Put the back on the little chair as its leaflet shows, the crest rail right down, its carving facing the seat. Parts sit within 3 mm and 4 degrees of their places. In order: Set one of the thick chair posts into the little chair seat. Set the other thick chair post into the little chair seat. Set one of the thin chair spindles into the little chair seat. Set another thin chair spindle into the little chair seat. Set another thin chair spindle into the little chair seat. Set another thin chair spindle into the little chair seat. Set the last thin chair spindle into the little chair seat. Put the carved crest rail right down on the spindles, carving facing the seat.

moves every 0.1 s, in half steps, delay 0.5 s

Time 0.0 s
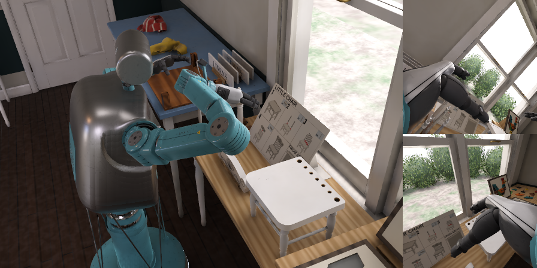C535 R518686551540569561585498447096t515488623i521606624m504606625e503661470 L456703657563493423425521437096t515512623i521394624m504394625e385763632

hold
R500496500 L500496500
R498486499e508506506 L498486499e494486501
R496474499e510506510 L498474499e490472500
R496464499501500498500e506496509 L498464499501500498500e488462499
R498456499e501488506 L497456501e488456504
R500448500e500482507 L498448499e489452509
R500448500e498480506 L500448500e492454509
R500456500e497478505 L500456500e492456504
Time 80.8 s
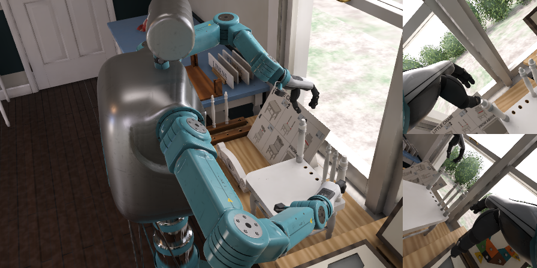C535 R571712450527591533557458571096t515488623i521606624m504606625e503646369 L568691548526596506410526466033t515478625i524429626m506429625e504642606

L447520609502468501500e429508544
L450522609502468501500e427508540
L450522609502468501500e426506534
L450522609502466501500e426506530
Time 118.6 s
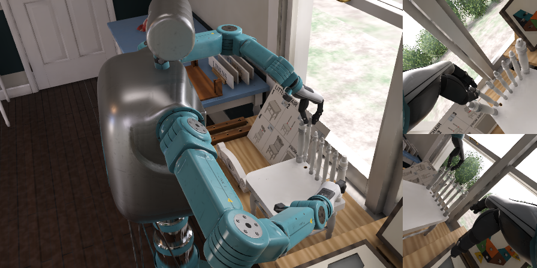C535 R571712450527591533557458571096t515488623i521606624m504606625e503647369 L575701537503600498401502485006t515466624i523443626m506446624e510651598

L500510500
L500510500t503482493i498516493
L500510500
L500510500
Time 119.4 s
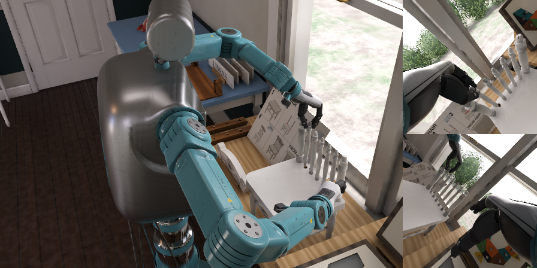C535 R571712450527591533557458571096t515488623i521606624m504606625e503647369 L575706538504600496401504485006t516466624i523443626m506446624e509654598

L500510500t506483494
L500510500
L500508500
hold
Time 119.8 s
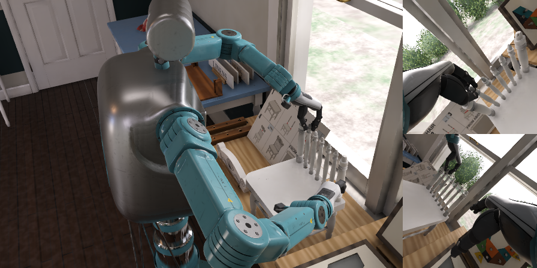C535 R571712450527591533557458571096t515488623i521606624m504606625e503646369 L575708538504600496401504485005t514465624i526445626m506445625e509654598

hold
Lt504491497i497508497m500502499
Lt500501500i500501500m500501500
L499502502i500499500m500499500
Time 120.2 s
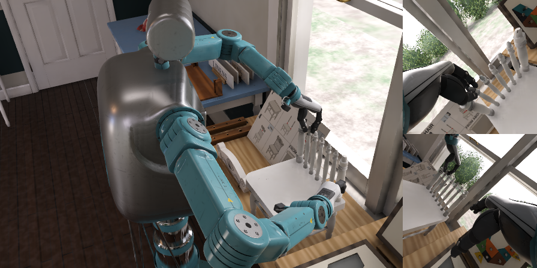C535 R571712450527591533557458571096t515488623i521606624m504606625e503646369 L575710538504600496401504485005t513465624i526445625m506445625e509655598

L499500502t500501500i500498500m500498500
Lt500501500i500498500m500497500
L500496500t500502500i500497500m500496500
L500480500t501509500i499491499m500489500
L500460500t502513500i500487499m500485500
L495442504t502517500i499484499m500483500
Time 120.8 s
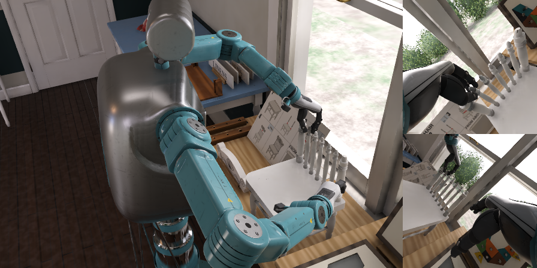C535 R571712450527591533557458571096t515488623i521606624m504606625e503647369 L575710538505600496401504485008t513467624i527444626m506445625e509655598

L484434513t501513500i499485500m500486500
L459454535497498501500t501507500i498490500e470472545
L436482558496498499500
L424506569493496500500i498498500
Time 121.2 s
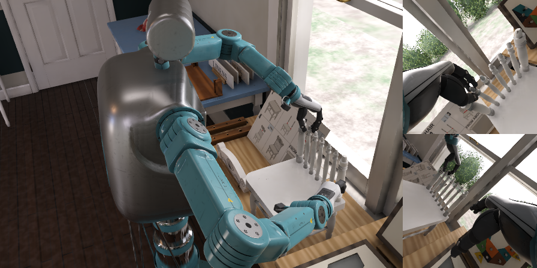C535 R571712450527591533557458571096t515488623i521606624m504606625e503647369 L575708538504600496401504485015t513470624i527440626m506439625e509654598

L422522572491496499500
L423532571490494500500
L424536569490494500500
L425538567488494499500e391508556
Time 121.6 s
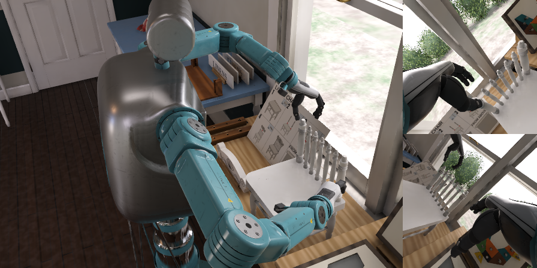C535 R571713449527591533557458571096t515488623i521606624m504606625e503646369 L569696543505600495401504484051t515486624i525421625m506420625e503648607

L425540567488494499500e384502549
L423544566488492499500e380502537
L427548564487492498500
L431558559487494498500
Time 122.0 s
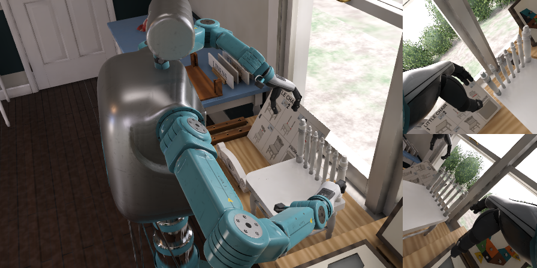C535 R571712450527591533557458571096t515488623i521606624m504606625e503646369 L554700556506599490402504481052t515487624i523420625m506420625e488651619

L434566557487494498500
L441574551487492498500
L445580545488492499500
L450586538488492499500
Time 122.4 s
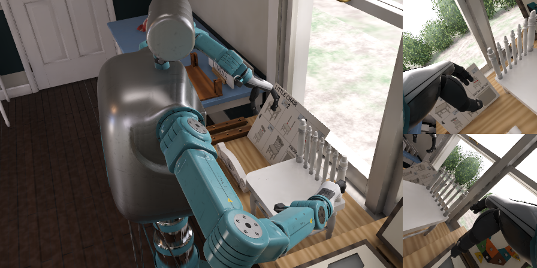C535 R571712450527591533557458571096t515488623i521606624m504606625e503647369 L536710572509598481403504475052t515487624i523420625m506420625e457653631

L456592533489494498500
L463598526489494498500
L469602517491494499500
L478604511491496499500
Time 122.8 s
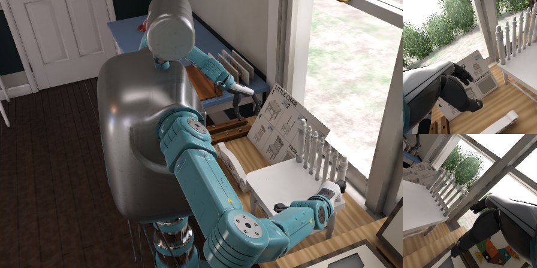C535 R571712450527591533557458571096t515488623i521606624m504606625e503647369 L523724583512595471405503470052t515487624i523420625m506420625e439651631

L481602506494496498500e528556490
L486594503496496499500
L491582499
L494566498
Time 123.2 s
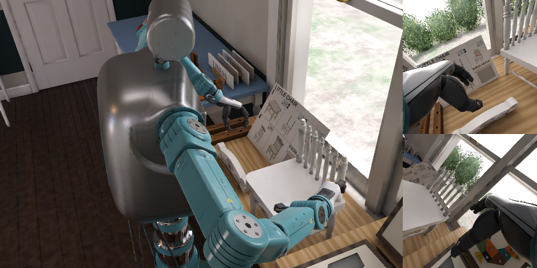C535 R571712450527591533557458571096t515488623i521606624m504606625e503647369 L514744589514592464406501465052t515487624i523420625m506420625e439656630

L497548498
L498526499
hold
hold
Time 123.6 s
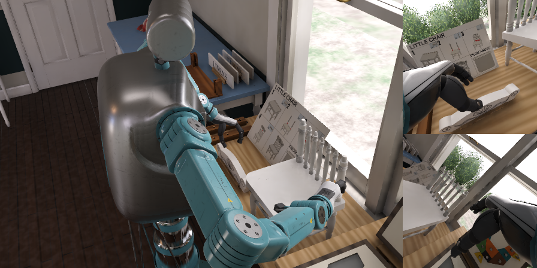C535 R571712450527591533557458571096t515488623i521606624m504606625e503647369 L510765590515591460407500463052t515487624i523420625m506420625e444669628

hold
L502516501
L503532499
L503542499
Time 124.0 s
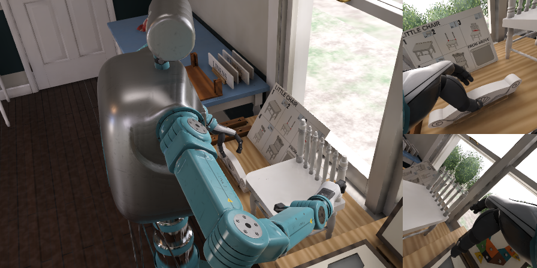C535 R571712450527591533557458571096t515488623i521606624m504606625e503647369 L509774590516591461407500463052t515487624i523420625m506420625e445674626

L503542499
L501540498e495536479
L502532501e489532480
L500518500
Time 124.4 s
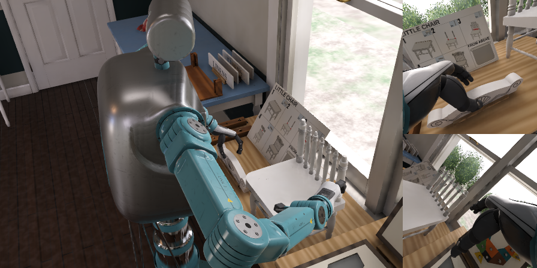C535 R571712450527591533557458571096t515488623i521606624m504606625e503647369 L510778590516591461407500463052t515487624i523420625m506420625e446676625

L500506500
hold
hold
Lt500497500i500503500m500502500
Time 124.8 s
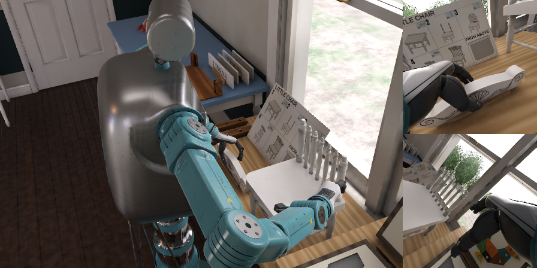C535 R571712450527591533557458571096t515488623i521606624m504606625e503647369 L510786590516591461407500463052t515487624i523420625m506420625e445684620

Lt500495500i500505500m500504500
Lt500495500m500504500
Lt500496500i500504500m500504500
Lt500496500i500504500m500504500
Li500504500m500504500
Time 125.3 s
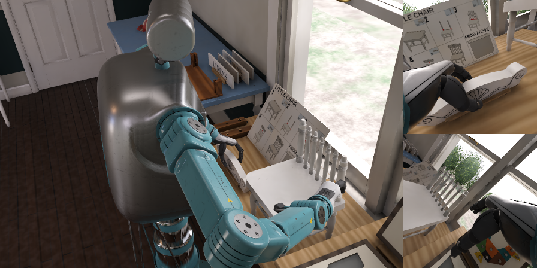C535 R571712450527591533557458571096t515488623i521606624m504606625e503647369 L510787590516591461407500463051t515486624i523420625m506420625e445684620

Lt500497500i500504500m501504500
Lt500496500i500504500m501504500
Li500504500m500504500
Lt500496500i500504500m500504500
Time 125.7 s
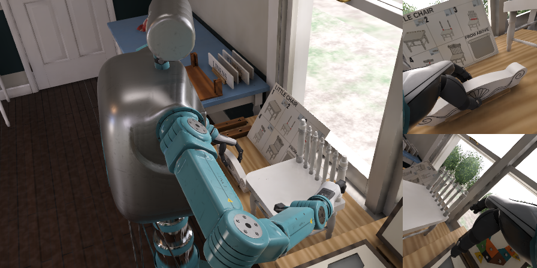C535 R571712450527591533557458571096t515488623i521606624m504606625e503647369 L510787590516591461407500463040t515481624i523426625m506425625e445684620

Lt500496500i500504500m500504500
Lt500496500i500498500m500499500
Lt499496500
Lt500498500i500502500m500502500
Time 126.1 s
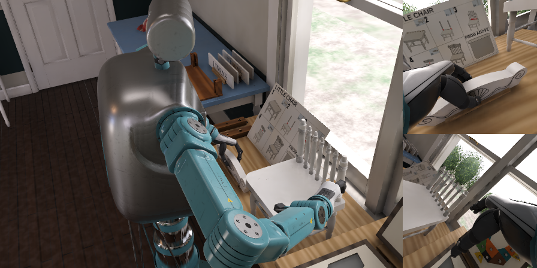C535 R571712450527591533557458571096t515488623i521606624m504606625e503647369 L510787590516591461407500463031t516477624i523431625m507430625e445684620

Lt500493498i500506499m500506499
Lt501488496i499509498m500509497
Lt501486495
Lt501486496i499508499m499508498
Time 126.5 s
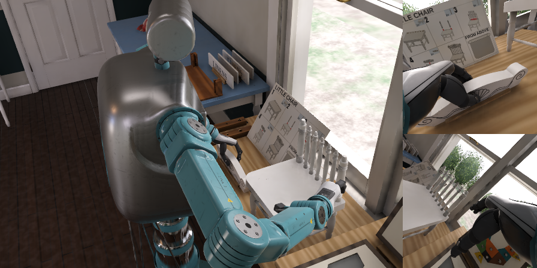C535 R571712450527591533557458571096t515488623i521606624m504606625e503647369 L510786590516591461407500463027t516473624i523430625m507431625e445684620

hold
hold
hold
L500484500
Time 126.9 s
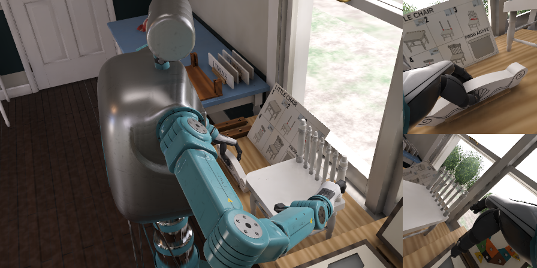C535 R571712450527591533557458571096t515488623i521606624m504606625e503647369 L510787590516591461407500463023t515471624i523433625m507433625e445684620

L500466500e485478514
L502442501e484460523
L500424500e488444528
L504408501e490430532
L506398502e488426528
L509392504e481424524
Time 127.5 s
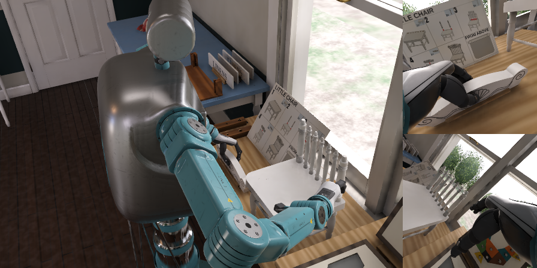C535 R571712450527591533557458571096t515488623i521606624m504606625e503647369 L510786590516591461407500463023t515472624i523434626m506433625e445684620

L512392503e478426519
L515394506e475432512
L519392508
L522392507
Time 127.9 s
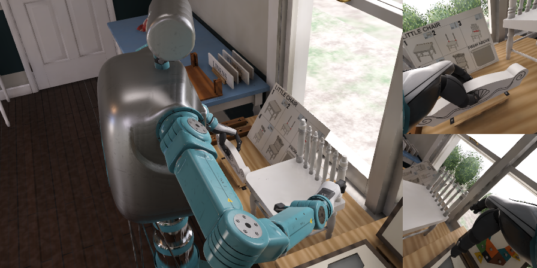C535 R571712450527591533557458571096t515488623i521606624m504606625e503647369 L510770590516591461407500463023t515472624i523434626m506433626e442672626

L525394505
L528396498
L533400487498498499500
L539406471
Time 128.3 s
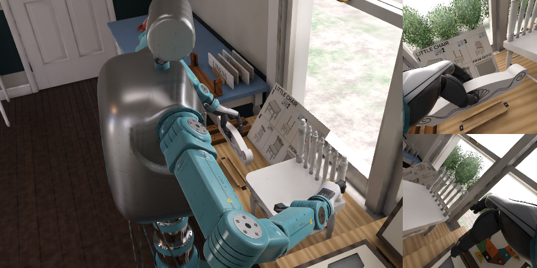C535 R571713450527591533557458571096t515488623i521606624m504606625e503647369 L513748591516591461407500463023t515472624i523434626m506433626e437657630

L543412459
L547420445
L548428436500500500500
L550438427e587534504
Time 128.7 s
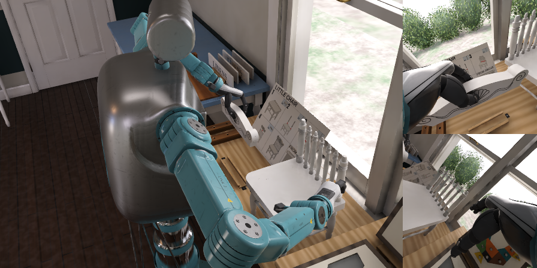C535 R571712450527591533557458571096t515488623i521606624m504606625e503647369 L519722591516591461407500463023t515472624i523434626m506433626e431645630

L551444421e607532496
L554450418e617530488
L553456415e623528475
L553460415e624522464
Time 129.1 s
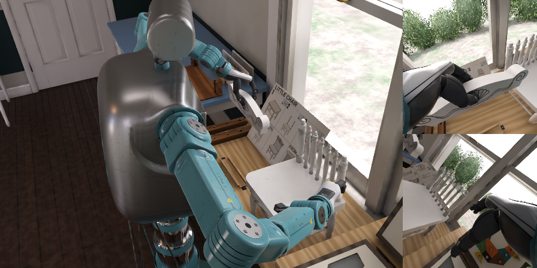C535 R571712450527591533557458571096t515488623i521606624m504606625e503647369 L527706583516591461407500462023t515472624i523434626m506433626e436647631

L558464416e622516453
L562470416500498500500e619508443
L564474418e609502436
L569480421e596500430
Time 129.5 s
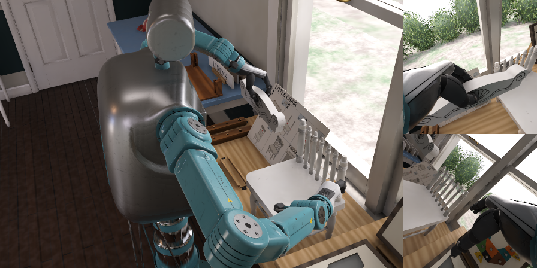C535 R571712450527591533557458571096t515488623i521606624m504606625e503647369 L540693565516591461407500462023t515472624i523434626m506433626e464656629

L573486422e586498428
L577496427e574498427
L577504434e560500430
L571508446e546502440
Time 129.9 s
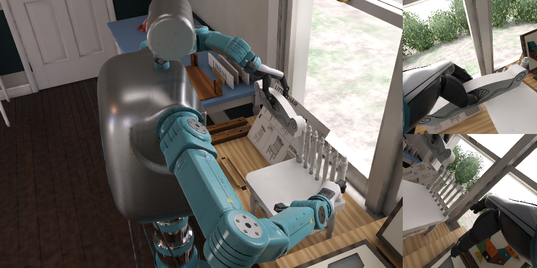C535 R571712450527591533557458571096t515488623i521606624m504606625e503647369 L552686547516591461408500461023t515472624i523434626m506433626e490658617

L560512459e534504450
L545512473499500497500e523504463
L532506481
L517504492
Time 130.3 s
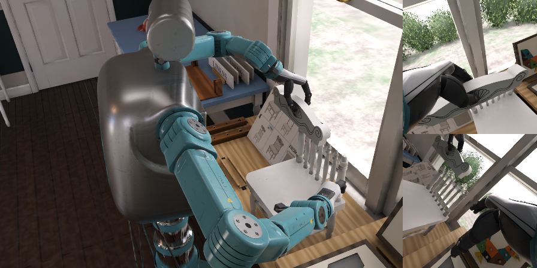C535 R571712450527591533557458571096t515488623i521606624m504606625e503647369 L568685530516591461408499461023t515472624i523434626m506433626e506658601

hold
hold
L499498502
hold
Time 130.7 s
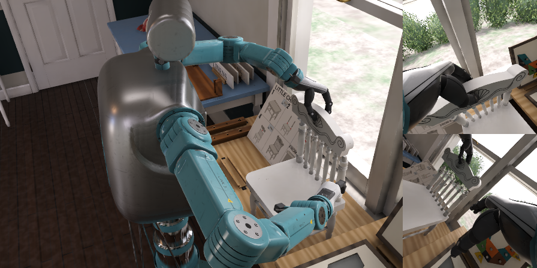C535 R571713450527591533557458571096t515488623i521606624m504606625e503647369 L580687522516591462408500461023t515472624i523434626m506433626e512658592

L500500500498498499500
L500504500499498497500
L500504500499498497500
L500504500499496497500
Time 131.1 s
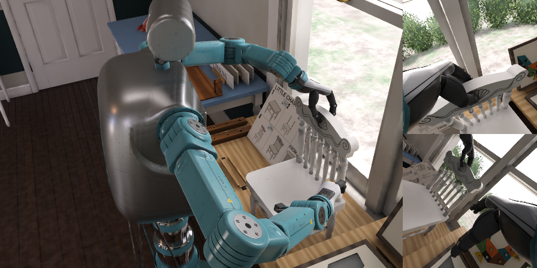C535 R571712450527591533557458571096t515488623i521606624m504606625e503647369 L581687521517591461408500461023t515472624i523434626m506433626e512658592

L500506500t503487497i499508498m500508497
L500508500
L500510500
L500510500
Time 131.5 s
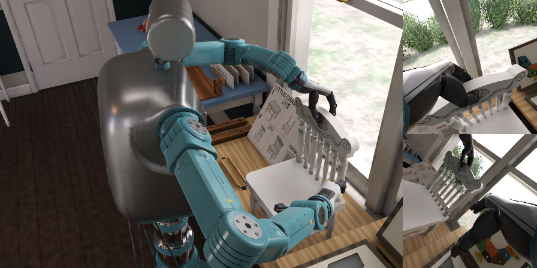C535 R571712450527591533557458571096t515488623i521606624m504606625e503647369 L582688521518590461408501460023t515472624i523434626m506433626e512659592

L500510500
L500508500t501485496m500506497
L500510500
L500510500
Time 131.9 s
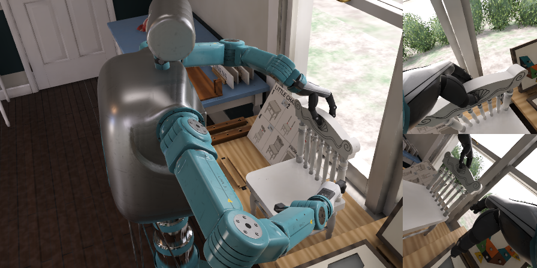C535 R571712450527591533557458571096t515488623i521606624m504606625e503647369 L582690521520590461409502459023t516472624i523434626m506434625e512660592

L497510501
L497514501
L500518500
L500520500
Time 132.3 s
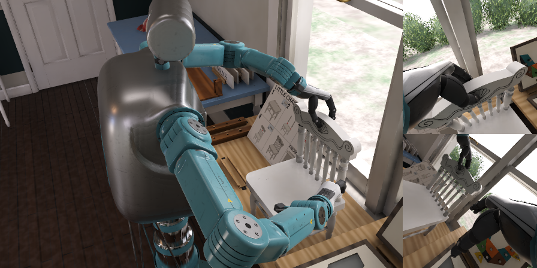C535 R571712450527591533557458571096t515488623i521606624m504606625e503647369 L582692521520590461409502459023t516472624i523434626m506434625e512662592

L500498500500500500500t500487497
hold
hold
hold
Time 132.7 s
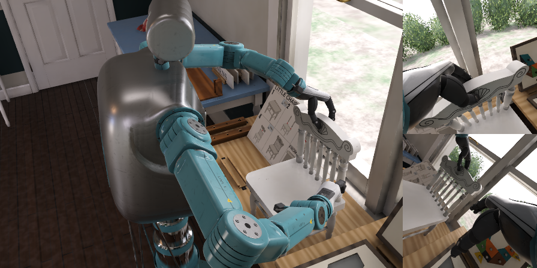C535 R571712450527591533557458571096t515488623i521606624m504606625e503647369 L582693521520590461409503459023t516472624i523434626m507434625e511663592

Lt502485496
hold
L500498500
L500496500
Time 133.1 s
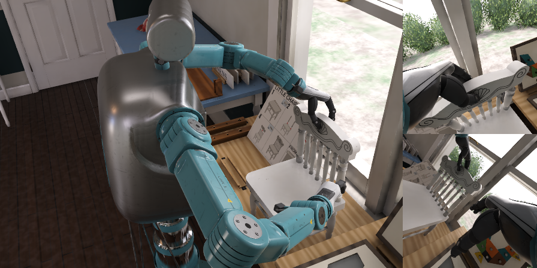C535 R571713450527591533557458571096t515488623i521606624m504606625e503647369 L582693521520590461409503459023t515473624i523434626m507434624e511663592

L498484499499500502500
L498472499
L500468500
L500472500
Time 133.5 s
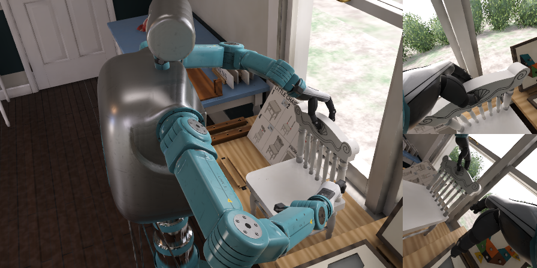C535 R571712450527591533557458571096t515488623i521606624m504606625e503647369 L582693521520590461409503459023t515473624i523435626m507434624e511663592

L499482502
hold
hold
L500498500
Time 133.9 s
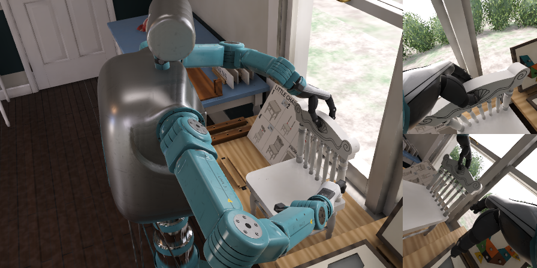C535 R571712450527591533557458571096t515488623i521606624m504606625e503647369 L582690521520590460409502459023t515473624i523435626m507434624e512661592

hold
L501502498504500501500
L501506498506500502500
L499506497506500502500
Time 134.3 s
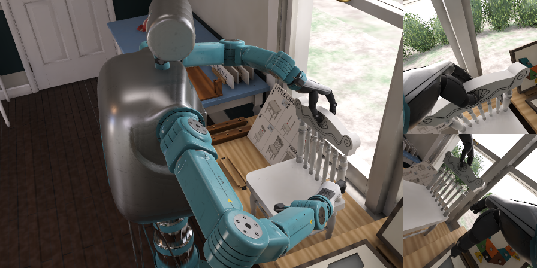C535 R571712450527591533557458571096t515488623i521606624m504606625e503647369 L582687521520590460409502459023t515473624i523435626m507434624e512660592

L499506497506500502500
L500508500
L500510500
L500510500
L500508500
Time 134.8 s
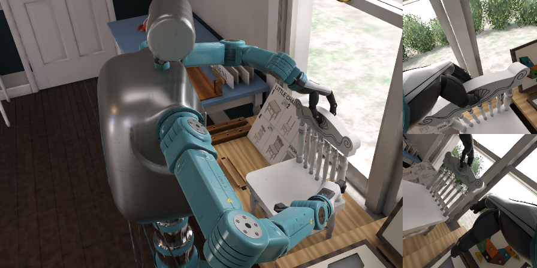C535 R571712450527591533557458571096t515488623i521606624m504606625e503647369 L582688521519591463409502459023t515473624i523435626m507434624e513660590

L500510500
L499510502
L499510502
L500508500
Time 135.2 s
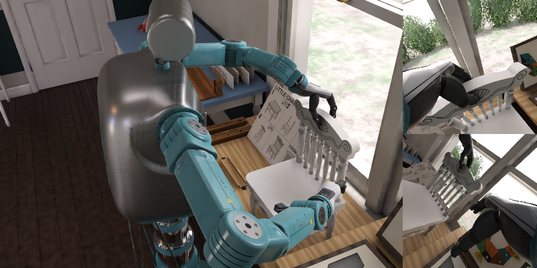C535 R571712450527591533557458571096t515488623i521606624m504606625e503647369 L582690521518592465409503459023t515473624i523435626m507434624e513660590

L500508500
L500508500t503485496i499507497m499505499
L500510500
L500510500e499500502
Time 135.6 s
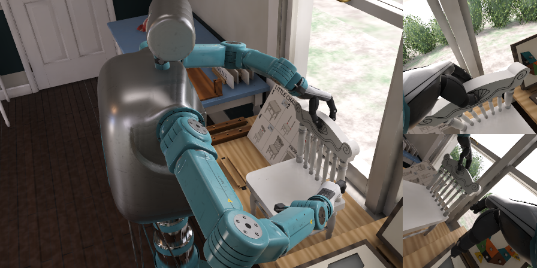C535 R571712450527591533557458571096t515488623i521606624m504606625e503647369 L582693521518592465409503459023t515473624i523435626m507434624e513662590

Le501494503
hold
hold
hold
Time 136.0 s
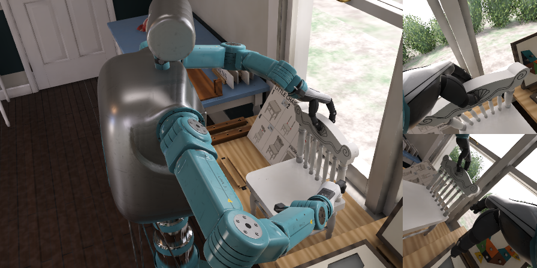C535 R571712450527591533557458571096t515488623i521606624m504606625e503647369 L582695521518592465409503459023t515473624i523435625m507434625e512663590

L500502500t501493498i500504499m500503499
L500500500t499500500i500501500m500501500
Lt500501500i500499500m500499500
L500498500t500501500i500498500m500498500
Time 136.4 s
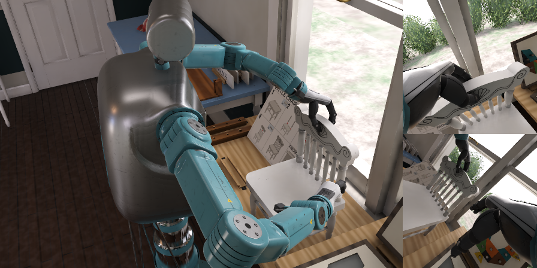C535 R571712450527591533557458571096t515488623i521606624m504606625e503647369 L582696521518592465409503459024t515473624i523434625m506434625e512662590

Lt500501500i500497500m500497500
L500494500t500502500i500497500m500497500
L500478500t500509500i500491500m500492500
L498458499t500512500i500489500m500489500
L493442500
L484434499
L462444498
L439462497
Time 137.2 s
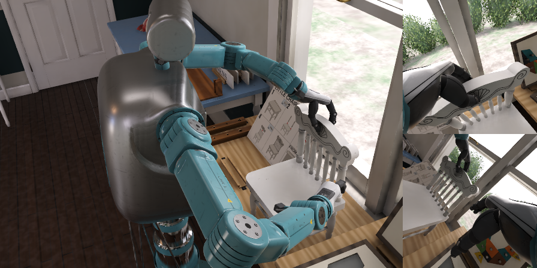C535 R571712450527591533557458571096t515488623i521606624m504606625e503647369 L582695521518592465409503459030t515476624i523430625m506430625e513661590

L428482499e491490520
L429492498e490496518
L441500498e492500512
L458502498e494500508
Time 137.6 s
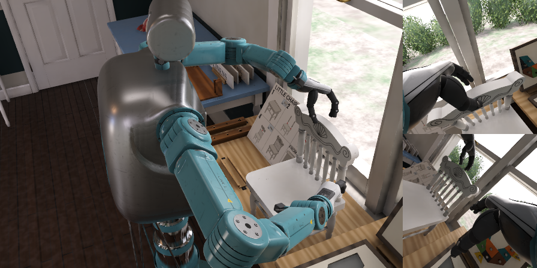C535 R571712450527591533557458571096t515488623i521606624m504606625e503647369 L579682520519592465409503459051t515486624i523420625m506420625e513656591

L478502500
hold
hold
hold
